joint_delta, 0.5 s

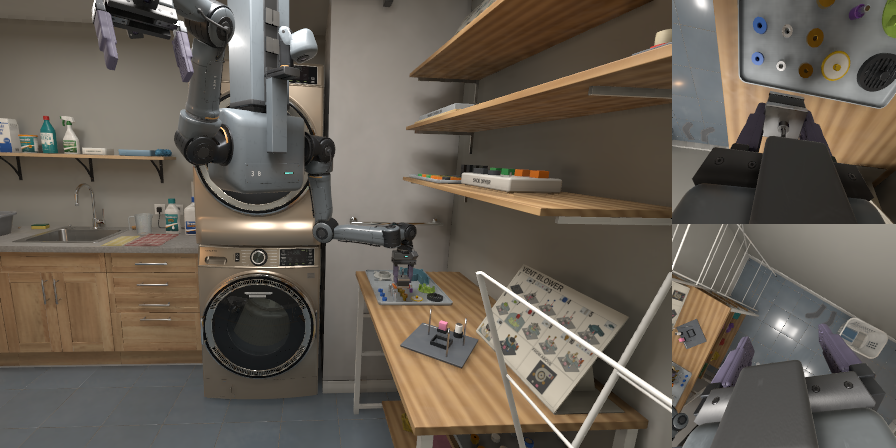R joints 152 -2 114 79 75 40 -165, 508 -500 1645, 43 0 -90, 0 -100 0, 94. L joints -6 7 26 99 53 -101 61, 304 498 1011, 0 0 -100, 64 77 0, 50. Torso joints 779. Base. Camera 1111 -682 1515, -71 68 -19, 69 72 3

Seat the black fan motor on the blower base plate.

R500500500500500500500500 L640557296403502464681490 B500500500
